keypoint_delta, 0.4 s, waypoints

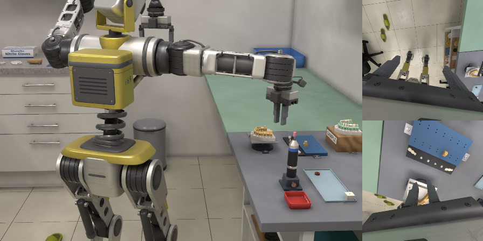R 360 511 1508, -1 100 0, 60 0 -80, 22. L -99 278 1755, 0 100 0, 95 0 -30, 110. Base. Camera 612, 0 32 95, 100 0 0

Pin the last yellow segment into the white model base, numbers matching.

R569515478486501478517500524 L500500500 B500500500
